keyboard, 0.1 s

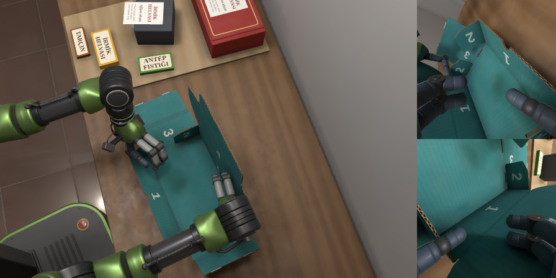R 33 1114 286, -16 69 70, -18 -72 67, 46, tips 0 -32 130, 12 31 131, -12 31 131. L -138 1111 346, 49 58 -65, -60 77 23, 45, tips 0 31 129, 12 -30 131, -12 -30 131. Base. Camera 1208, 0 94 35, 100 0 0

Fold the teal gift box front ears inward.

R> z11 L> d11 f1 w10 k4 q4 j3
